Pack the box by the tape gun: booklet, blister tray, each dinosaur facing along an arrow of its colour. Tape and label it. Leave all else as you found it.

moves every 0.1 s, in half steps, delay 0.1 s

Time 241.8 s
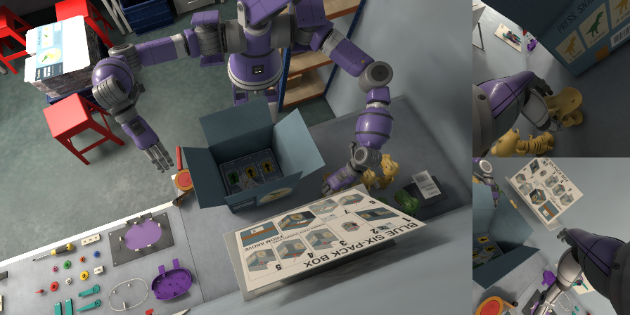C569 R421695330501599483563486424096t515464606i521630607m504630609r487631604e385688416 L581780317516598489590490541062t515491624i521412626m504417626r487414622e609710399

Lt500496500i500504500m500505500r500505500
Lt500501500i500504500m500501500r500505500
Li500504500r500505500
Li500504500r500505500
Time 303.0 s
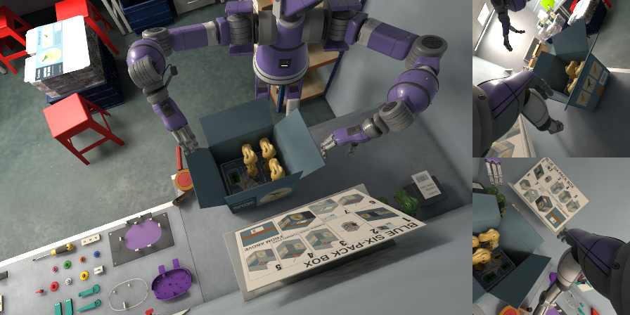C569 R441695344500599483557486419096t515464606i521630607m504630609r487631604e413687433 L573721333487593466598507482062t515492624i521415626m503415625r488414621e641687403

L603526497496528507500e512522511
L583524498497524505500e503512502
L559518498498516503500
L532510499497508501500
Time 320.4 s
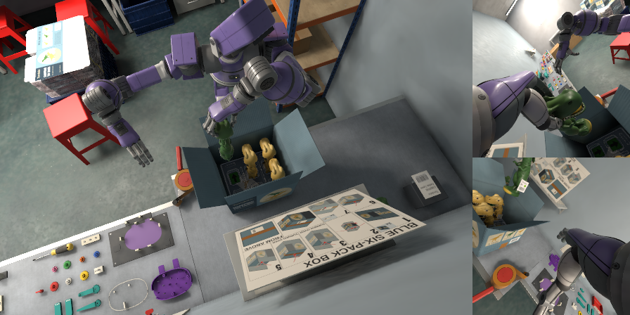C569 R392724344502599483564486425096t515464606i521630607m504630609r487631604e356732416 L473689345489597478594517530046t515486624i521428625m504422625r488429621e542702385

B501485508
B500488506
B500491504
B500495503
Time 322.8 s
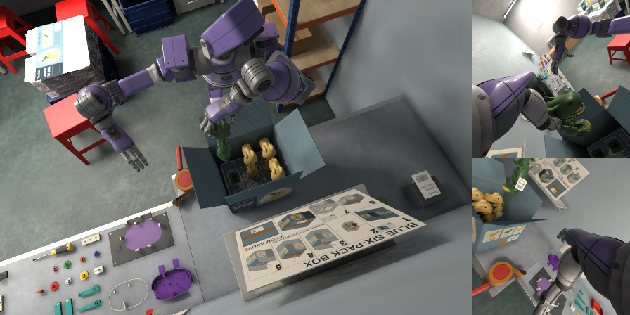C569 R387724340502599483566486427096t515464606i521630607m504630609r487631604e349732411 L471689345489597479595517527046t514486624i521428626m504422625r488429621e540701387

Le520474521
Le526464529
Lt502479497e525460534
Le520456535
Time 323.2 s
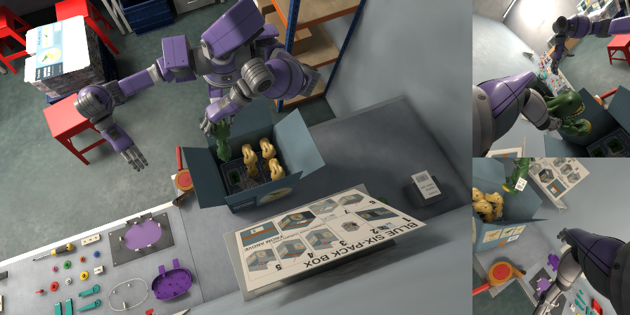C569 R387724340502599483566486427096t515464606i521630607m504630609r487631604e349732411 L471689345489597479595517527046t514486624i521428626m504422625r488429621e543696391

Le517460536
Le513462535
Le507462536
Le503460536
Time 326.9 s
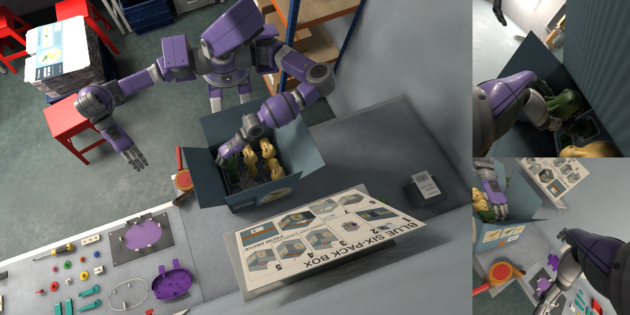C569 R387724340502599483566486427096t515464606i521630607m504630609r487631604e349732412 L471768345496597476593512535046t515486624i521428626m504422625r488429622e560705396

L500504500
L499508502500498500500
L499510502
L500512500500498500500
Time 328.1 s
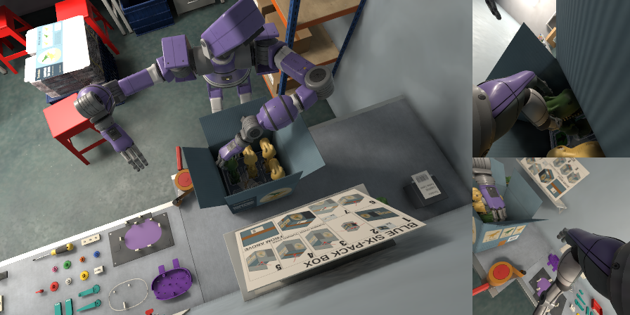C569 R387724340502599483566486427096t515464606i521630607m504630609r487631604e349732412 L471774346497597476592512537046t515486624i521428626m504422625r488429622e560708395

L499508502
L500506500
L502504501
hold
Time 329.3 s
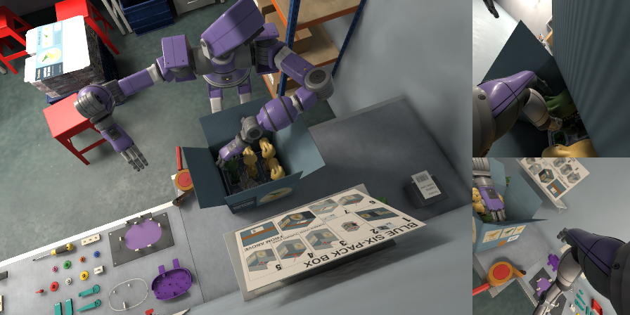C569 R387724340502599483566486427096t515464606i521630607m504630609r487631604e349732412 L471776346497597476592512537049t515487625i521427626m504421625r488428621e560709395

Lt500502500i500498500m500498500r500497500
Lt500503500i500496500m500496500r500496500
Lt500506500i500488500m500493500r500488500
Lt500504500i500490500m500495500r500489500
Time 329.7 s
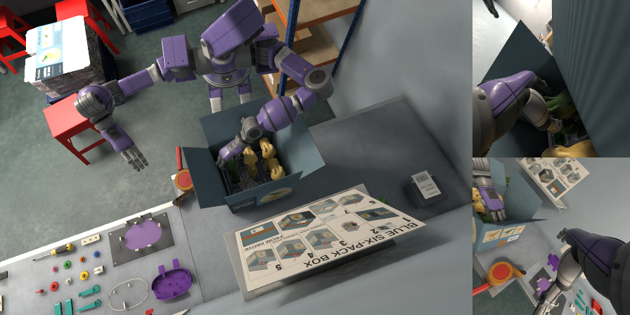C569 R387724340502599483566486427096t515464606i521630607m504630609r487631604e349732412 L471776346497597476592512537055t515490625i521423626m504417625r488424621e560709395

Lt500502500m500498500
Lt500499500m500501500
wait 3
L500498500
L500492500
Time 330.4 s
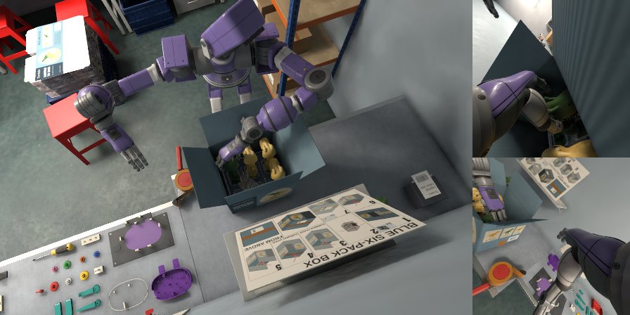C569 R387724340502599483566486427096t515464606i521630607m504630609r487631604e349732412 L471776346497597476592512537062t515492625i521415626m504415625r488415621e560709394

L500482500
L500470500e499476509
L500456500
L499440502
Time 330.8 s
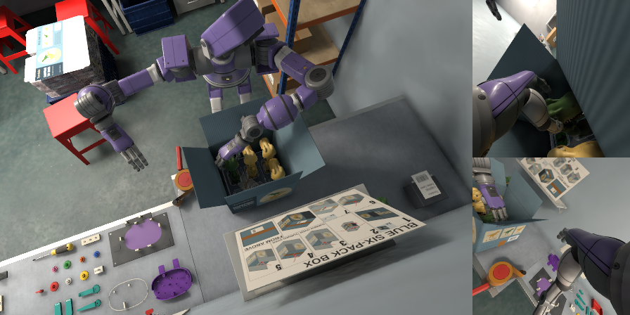C569 R387724340502599484566486427096t515464606i521630607m504630609r487631604e349732411 L471773346497597476592512537062t515492625i521415626m504415625r488415621e560707395

L500424500
L500412500
L500398500e500462522
L500392500e496460521
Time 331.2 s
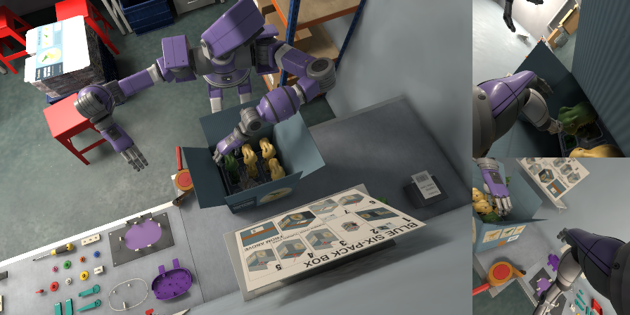C569 R387724340502599483566486427096t515464606i521630607m504630609r487631604e349732411 L471757346497597476592512537062t515492625i521415626m504415625r488415621e560701399

L500390500e494468516
L500398500e492472512
L500412500e491484503
L500436500e492496497
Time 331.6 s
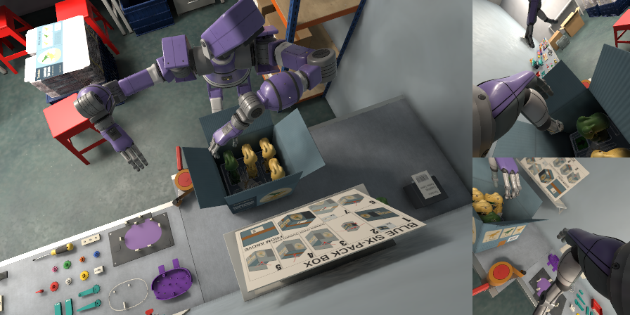C569 R387724340502599483566486427096t515464606i521630607m504630609r487631604e349732411 L471733346497597476592512537062t515492625i521415626m504415625r488415621e559693403

L500460500e497500498
L498480499
L498492499
hold
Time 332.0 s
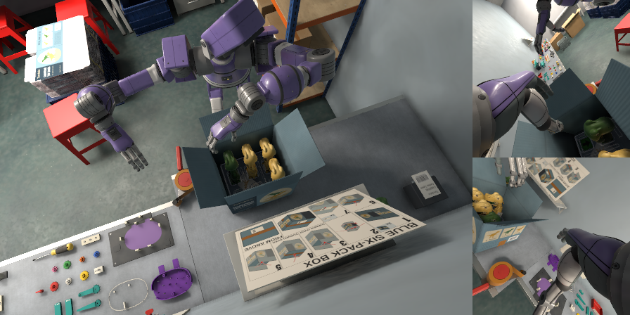C569 R387724340502599483566486427096t515464606i521630607m504630609r487631604e349732411 L471723346497597476592512537062t515492625i521415626m504415625r488415621e558692402

hold
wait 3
B500502498
B500506496
B500510493
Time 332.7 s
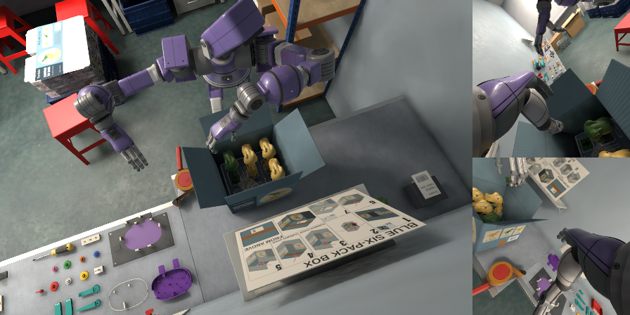C569 R387724340502599483566486426096t515464606i521630607m504630609r487631604e349732412 L470723346497597476592512537062t515492625i521415626m504415625r488415621e558692402

B499514490
B499518488
B500522485
B500524483
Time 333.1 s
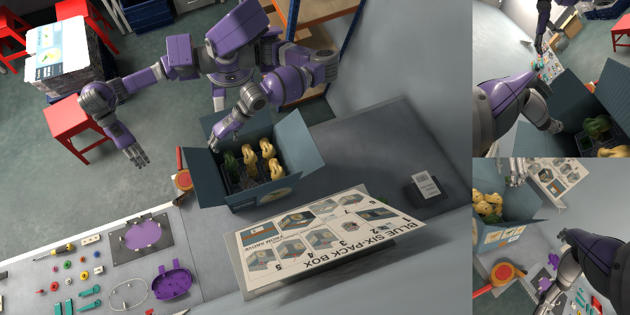C569 R389724343502599483564486425096t515464606i521630607m504630609r487631604e353732416 L473723347496597476593512535062t515492625i521415626m504415625r488415621e562692400

B500527481
B499530479
B499532477
B500534476
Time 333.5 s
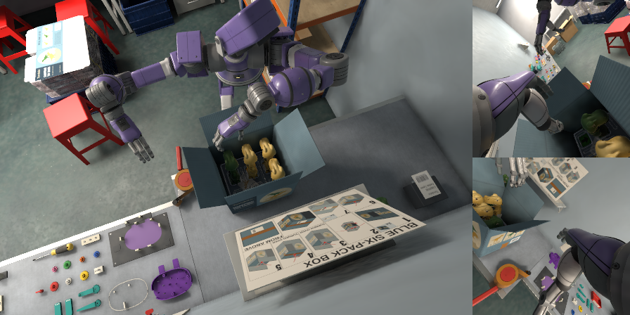C569 R394724349501599483560486421096t515464606i521630607m504630609r487631604e362732424 L477723348495597476595512529062t515492625i521415626m504415625r488415621e569692396

B500536474
B500537474
B500538473
B499538473
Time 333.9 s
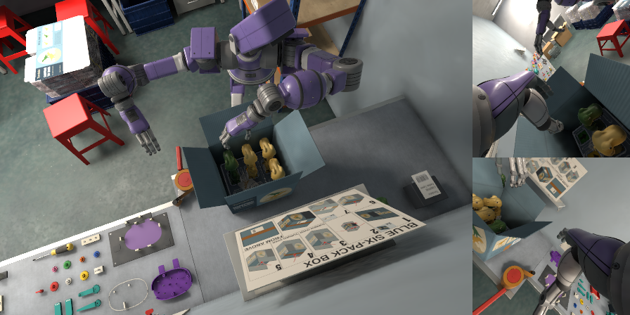C569 R401724357499599483554486417096t515464606i521630607m504630609r487631604e375732433 L484723349493597477597512522062t515492625i521415626m504415625r488415621e579692390

B499537473
B500537474
B500536475
B500536475
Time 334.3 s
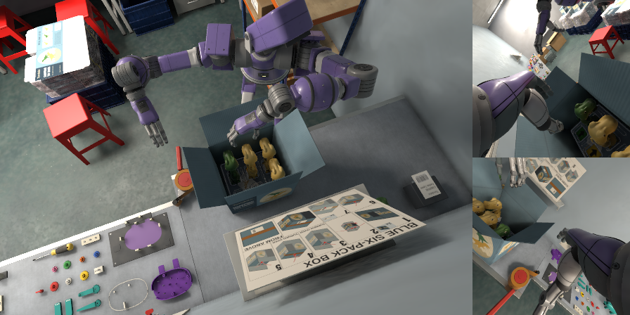C569 R408724365498599483546486413096t515464606i521630607m504630609r487631604e389732443 L491723350491597477598512514062t515492625i521415626m504415625r488415621e589692383

B500534476
B499532477
B499529479
B500527481
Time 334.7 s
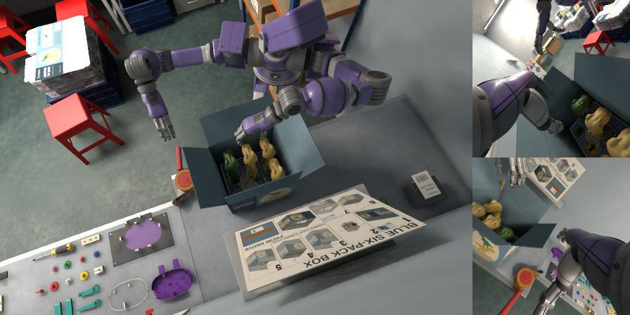C569 R416724371497599484540486409096t515464606i521630607m504630609r487631604e402732450 L497723350489597478599512507062t515492625i521415626m504415625r488415621e597692376

B500523484
B499520486
B499516488
B500513491
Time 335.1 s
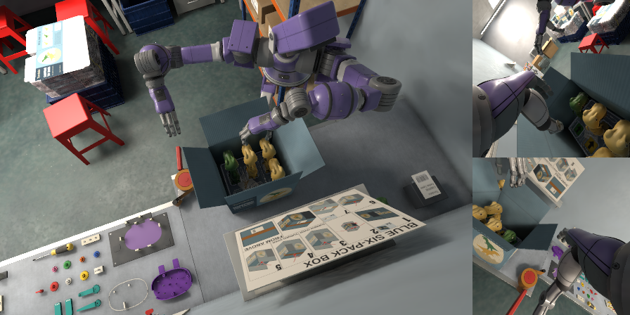C569 R422724374496599484535486407096t515464606i521630607m504630609r487631604e412732455 L501723350488597479599512501062t515492625i521415626m504415625r488415621e603692371

B500509494
B500505496
hold
hold
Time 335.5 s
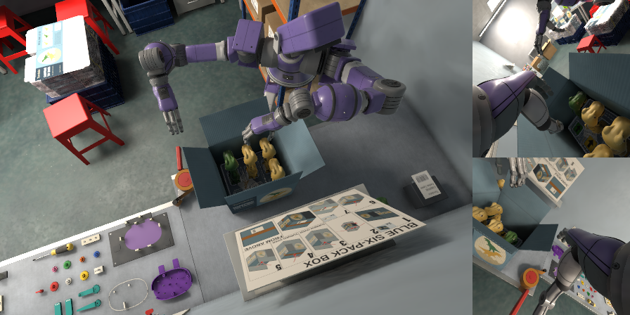C569 R424724376495599484533486407096t515464606i521630607m504630609r487631604e416732457 L503723350488597479599512499062t515492625i521415626m504415625r488415621e605692368

hold
hold
hold
hold
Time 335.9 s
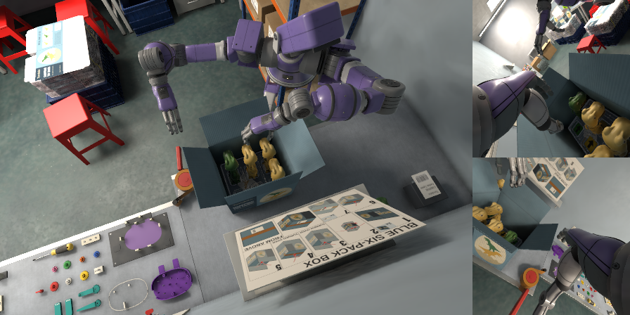C569 R423724376496599484533486407096t515464606i521630607m504630609r487631604e416732457 L503723350488597479599512499062t515492625i521415626m504415625r488415621e605692368

hold
L516498498496498499500t500505500i500494500m500494500r500494500
L536494497492496497500t500508500i500492500m500492500r500492500e530506506
L564490494489496495500e549514509
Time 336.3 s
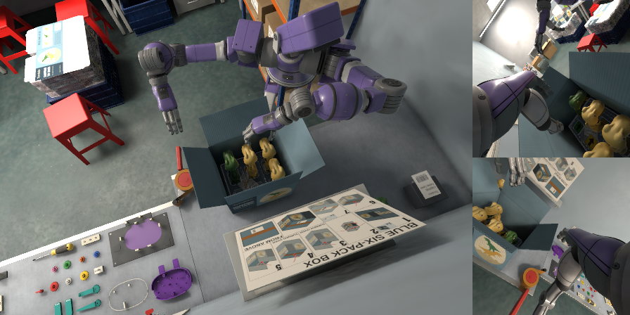C569 R423724376496599484533486407096t515464606i521630607m504630609r487631604e416732457 L505722350488597477599512500068t515494625i521411626m504412625r488411621e606692369

L586488490486496496500e567528511
L604490481488496497500e581540516
L613498472e580546520
L617506465503504499500e583552527
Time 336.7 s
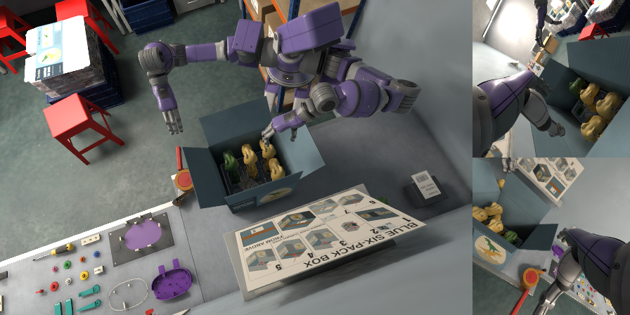C569 R423724376496599484533486407096t515464606i521630607m504630609r487631604e416732457 L525720346492594468600510502078t515500625i521407626m504407625r488407621e620698371

L615510461509508501500e572550529
L617512455513508502500e562548529
L617514455513508502500e550540529
L615516457513508502500e542534528
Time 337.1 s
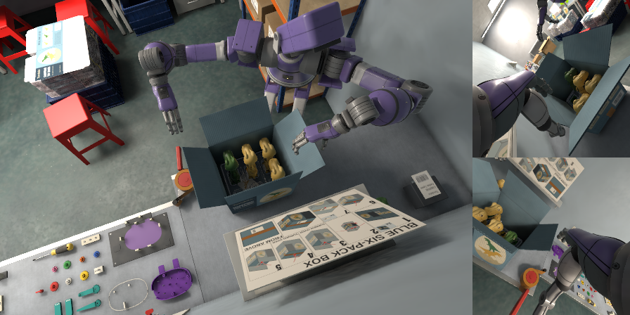C569 R424724376496599484533486407096t515464606i521630607m504630609r487631604e416732457 L550722338489596475599511497078t515500625i521407626m504407625r488407621e636709377

L611518456511508502500e530530520
L609528452506504502500e527528521
L602536452502498501500e526526522
L598548450496494499500e527530525
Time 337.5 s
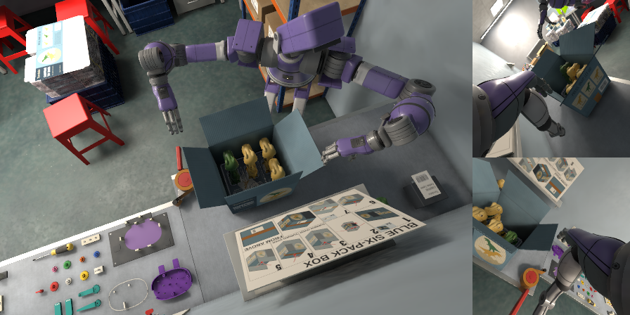C569 R423724376496599484533486407096t515464606i521630607m504630609r487631604e416732457 L575728328485597482599514494078t515500625i521407626m504407625r488407621e644716383

L592556448491490499500e523526523
L590562447488488499500e524526528
L590562447487488501500
L588562448488488499500
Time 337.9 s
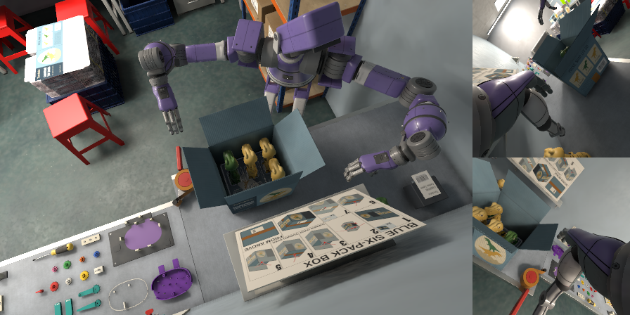C569 R423724376496599484533486407096t515464606i521630607m504630609r487631604e416732457 L595740316486596474599515500078t515500625i521407626m504407625r488407621e650722388

L588564448488488499500
L589562449488488499500
L590562447487486498500
L582558453488488499500
